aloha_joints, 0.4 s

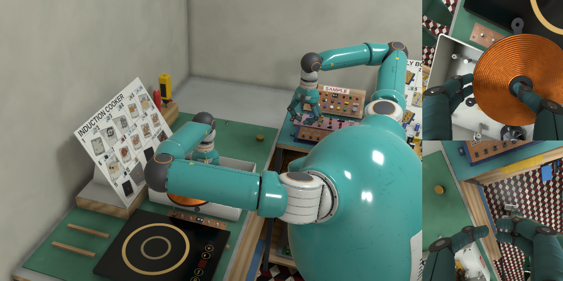R joints 101 96 -75 132 -71 87 47, 333 -290 195, 0 0 -100, -98 -18 0, 10, tips 0 -14 130, 12 13 131, -12 13 130. L joints 93 55 -76 107 -85 88 117, 425 136 95, -8 3 -100, 70 71 -3, 65, tips 0 43 145, 12 -39 146, -12 -39 146. Torso joints 469. Base. Camera -299 902 976, 56 -61 -55, -73 -68 1
[1.617, 0.966, -1.322, 1.871, -1.481, 1.533, 2.035, 0.51, 0.000, 0.043, 0.145, 0.012, -0.039, 0.146, -0.012, -0.039, 0.146, 1.759, 1.677, -1.313, 2.298, -1.246, 1.512, 0.825, 0.08, 0.000, -0.014, 0.130, 0.012, 0.013, 0.131, -0.012, 0.013, 0.130, 0.469, 0.000, 0.000, 0.000]

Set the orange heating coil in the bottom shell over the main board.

[1.672, 0.696, -1.331, 1.474, -1.480, 1.533, 2.267, 0.39, 0.000, 0.008, 0.136, 0.012, -0.012, 0.140, -0.012, -0.011, 0.140, 1.757, 1.678, -1.314, 2.299, -1.247, 1.511, 0.825, 0.08, 0.000, -0.015, 0.130, 0.012, 0.013, 0.130, -0.012, 0.012, 0.130, 0.470, 0.000, 0.000, 0.000]
